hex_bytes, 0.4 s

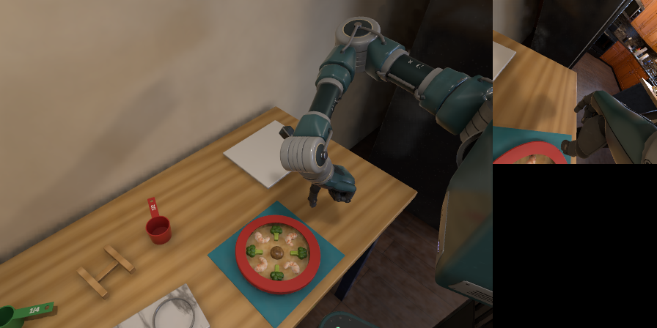R 200 625 490, -1 100 -3, 93 2 38, 40, tips 15 9 124, 15 84 125, 6 44 74, -10 41 66, -21 39 60. Base. Camera 1603, 0 72 70, 100 0 0

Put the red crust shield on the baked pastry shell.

84687A74880F7F97FF954800800800800800800800800800800800800800800800800800800
